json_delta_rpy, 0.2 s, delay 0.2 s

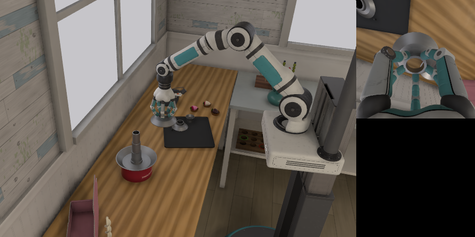R 638 -199 1041, 0 -1 -100, 56 83 0, 46, tips 0 -32 146, 29 -10 146, 17 24 146, -18 25 146, -31 -10 146. Base. Camera 418 1352 2004, 8 -84 -53, -99 -12 5

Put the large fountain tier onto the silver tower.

{"arm": {"position": {"x": 22.7, "y": 37.4, "z": 17.0}, "rotation": {"roll": 0.1, "pitch": -0.4, "yaw": 3.5}, "grip": 0.19}}
